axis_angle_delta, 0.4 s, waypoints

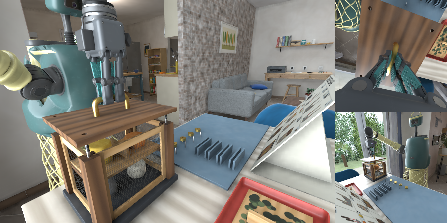R 674 -300 262, 1 -1 -100, 98 -19 1, 11. Base. Camera 970 -546 328, -49 82 -29, 86 50 -3

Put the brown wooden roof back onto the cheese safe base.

position: 0.0 0.1 -0.2; rotation: 0.41 -0.02 0.91 0.5; gripper: 0.0
base: 0.1 0.0 0.0
